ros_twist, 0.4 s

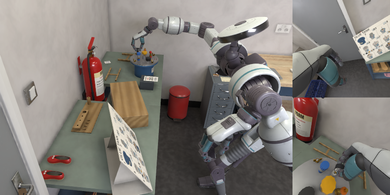R 630 -754 229, 1 0 -100, 98 -22 1, 13, tips 22 42 153, 34 75 154, 9 76 154. L 417 593 382, 0 0 -100, -97 -26 0, 40, tips 21 -27 153, 30 -88 155, 6 -88 154. Base. Camera 721 1152 1006, -8 -83 -56, -100 7 3

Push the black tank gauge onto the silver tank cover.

right_twist: {linear: {x: -0.002, y: 0.004, z: -0.003}, angular: {x: 0.00, y: 0.00, z: 0.04}}
right_gripper: {position: 0.000}
right_thumb: {thumb_x: 0.000, thumb_y: 0.000, thumb_z: 0.000}
right_index: {index_x: 0.000, index_y: 0.000, index_z: 0.000}
right_middle: {middle_x: 0.000, middle_y: 0.000, middle_z: 0.000}
left_twist: {linear: {x: 0.000, y: 0.000, z: 0.000}, angular: {x: 0.00, y: 0.00, z: 0.00}}
left_gripper: {position: 0.041}
left_thumb: {thumb_x: 0.000, thumb_y: 0.000, thumb_z: 0.000}
left_index: {index_x: 0.000, index_y: 0.000, index_z: 0.000}
left_middle: {middle_x: 0.000, middle_y: 0.000, middle_z: 0.000}
cmd_vel: {linear: {x: 0.000, y: 0.000}, angular: {z: 0.000}}
